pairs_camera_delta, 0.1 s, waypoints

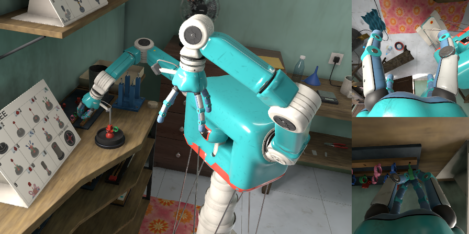R -425 -10 1542, -57 67 47, -71 -12 -70, 1, tips 0 -6 123, 10 0 124, 0 9 124, -7 0 123. L 25 -9 869, -10 86 50, -51 -48 72, 126, tips 0 73 123, 73 0 123, 0 -73 123, -73 0 123. Base. Camera 1679, 10 -86 -49

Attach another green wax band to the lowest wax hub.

R: position x=+32 y=-18 z=-13 rotation rx=-13.3 ry=+14.3 rz=+3.8 grip=-1 thumb thumb_x=+0 thumb_y=+6 thumb_z=-3 index index_x=-10 index_y=+0 index_z=-5 middle middle_x=+0 middle_y=-11 middle_z=-5 ring ring_x=+7 ring_y=+0 ring_z=-4 | L: position x=+0 y=+0 z=+0 rotation rx=+0.5 ry=+0.1 rz=-0.1 | base forward=+0 left=+0 turn_left=+0.0
